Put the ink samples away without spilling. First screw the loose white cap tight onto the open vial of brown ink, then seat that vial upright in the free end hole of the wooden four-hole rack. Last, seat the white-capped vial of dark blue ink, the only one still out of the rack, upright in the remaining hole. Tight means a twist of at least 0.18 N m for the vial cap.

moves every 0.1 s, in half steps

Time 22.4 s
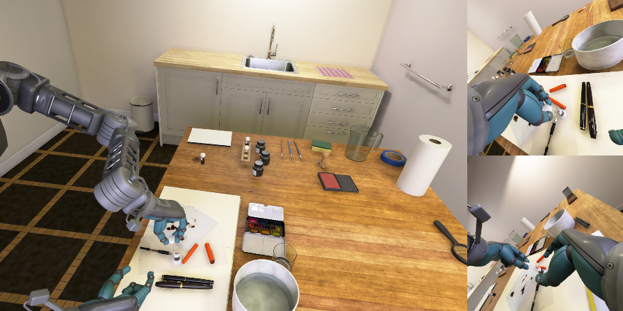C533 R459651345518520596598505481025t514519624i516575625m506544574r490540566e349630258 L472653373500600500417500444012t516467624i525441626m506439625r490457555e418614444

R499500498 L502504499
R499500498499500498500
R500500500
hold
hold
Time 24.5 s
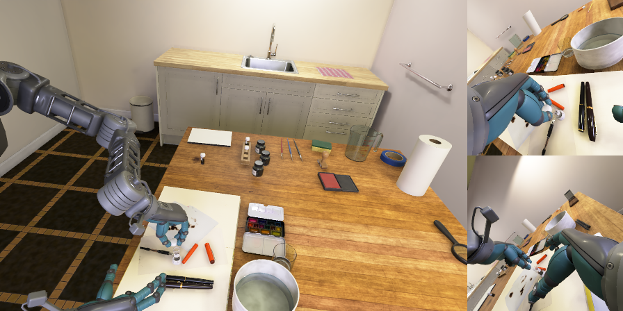C533 R459651345518521596598500481096t515488623i524606624m506606625r490540566e347633260 L473655373500600500417500444011t516467624i524441626m505439625r490457555e418615444

L506510500
L506510500
L506510500
L504510501
L503512501
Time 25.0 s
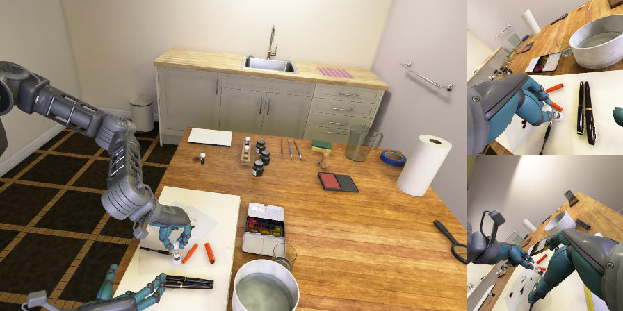C533 R459651345518521596598500481096t515488623i524606624m506606625r490540566e347633260 L475658373500600500417500444011t516467624i524441626m505439625r490457555e417615443

L502512499
L500512500
L500512500
L500512500t501487496i498509496
L500512500
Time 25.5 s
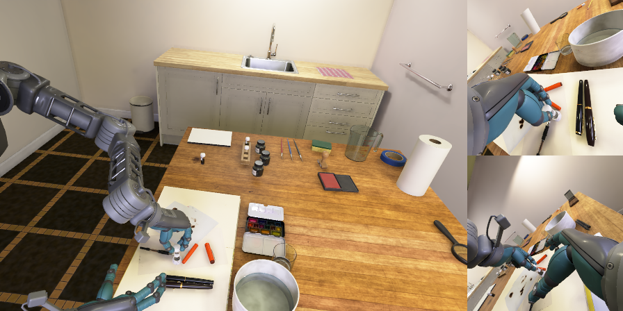C533 R459651345518521596598500481096t515488623i524606624m506606625r490540566e347633260 L475661373500600500417500444011t515467624i524441626m505439625r490457555e417617443

L500508500
L500506500
hold
hold
L500500500
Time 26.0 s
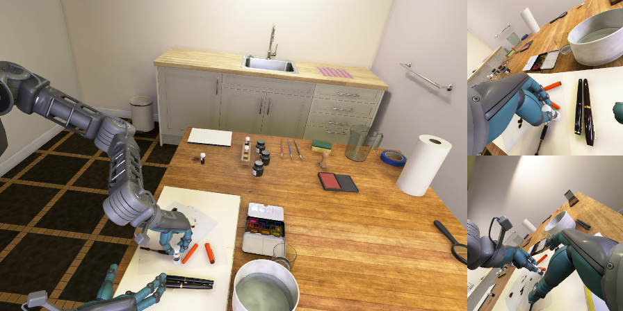C533 R459651345518521596598500481096t515488623i524606624m506606625r490540566e347633260 L475662373500600500417500444011t515467624i524442625m505439625r490457555e417617443

hold
hold
hold
hold
hold
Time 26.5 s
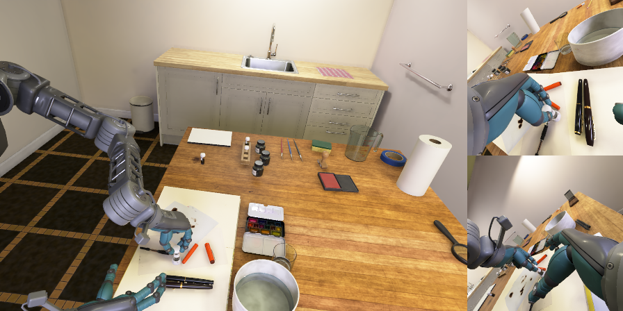C533 R459651345518521596598500481096t515488623i524606624m506606625r490540566e347633260 L475662373500600500417500444011t515467624i524442625m505439625r490457555e417617443

hold
Rt500508501i500494502m500496500 L499502503
Rt500516502i500483502m500488500 L499504503500506500500
Rt500515501i500484501 L498504501500534500500
Rt500511500i500489500m500488500 L500504500500566500500
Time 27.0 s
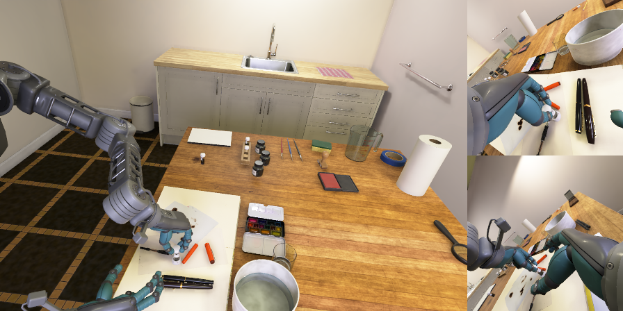C533 R459651345518521596598500481076t515502625i524591626m506596625r490540566e347633260 L475662373500600500412500452011t515467624i524442625m505439625r490457555e417617445

Rt500509500i500490500m500488500 L499504503500582500500
Rt500512500i500489500m500488500 L499502503500586500500e497488582
Rt500512500i500489500m500488500 L498502501500586500500
Rt500510500i500488500m500488500 L499502503500586500500
Rt500509500i500494500m500488500 L498502501500586500500e494482560
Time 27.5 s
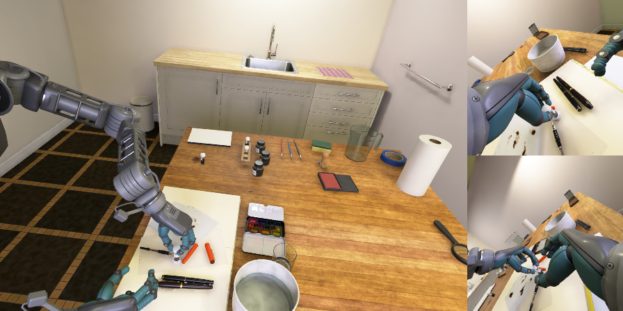C533 R459651345518521596598500481043t515518625i524575626m506577626r490540566e347633260 L475662373500600501403500524011t515467624i524442625m505439625r490457555e416615464

Rt500503500i500495500m500495500 L501502502498586501500
Rt500503500m500496500 L501502502498586501500
Rt500503499i500496499m500498499 L501500502498586501500
Rt500501500i500499500m500499500 L500502500497584499500
Rt500501500 L502500499497582499500
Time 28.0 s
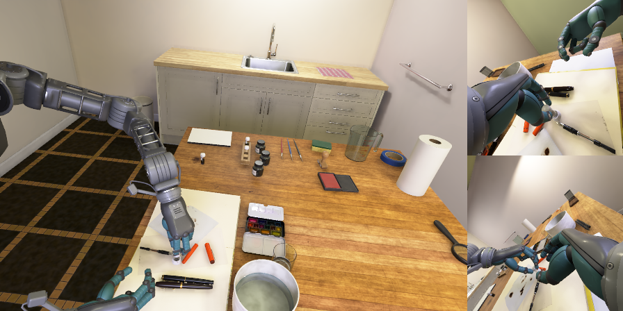C533 R459651345518521596598500481030t515524624i524569625m506570625r490540566e347633260 L475662373500600500446500584011t515467624i524442625m505439625r490457555e416610472

L502500499500582500500
L502500499500584500500
Rm500499500 L502500499500586500500
L502502499497582499500
L501500497497556499500
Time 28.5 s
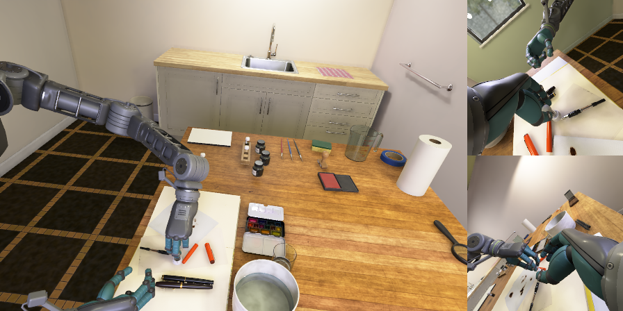C533 R459651345518521596598500481031t515524625i524570626m506570625r490540566e347633260 L475662373500600500517500598011t515467624i524442625m505439625r490457555e419610459

hold
hold
L501500502502500499500
hold
hold
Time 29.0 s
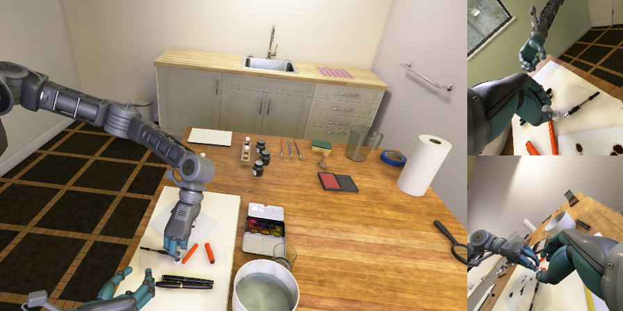C533 R459651345518521596598500481031t515524625i524570626m506569625r490540566e347633260 L475662373500600500528500596011t515467624i524442625m505439625r490457555e419610456

R501500502 L498496501500496500500
R501498504502500499500 L500490500500490500500
R502498506 L501480502500484500500
R501498510504500499500 L499474503500478500500e502486529
R502496512504500499500 L499470503500470500500
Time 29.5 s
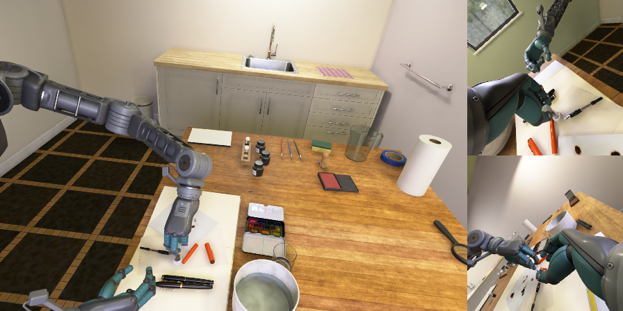C533 R460650346519519596598500481031t515524625i524570626m506569625r490540566e347634261 L475659373500600500517500598011t515467624i524442625m505439625r490457555e419608460

R501496515504500501500 L498470505500464500500
R502494512504500501500 L496476506500462500500
R502494512506500498500 L496482508498462501500
R503494514506500498500 L495488510499462503500
R502496516506500498500 L496488512501462502500
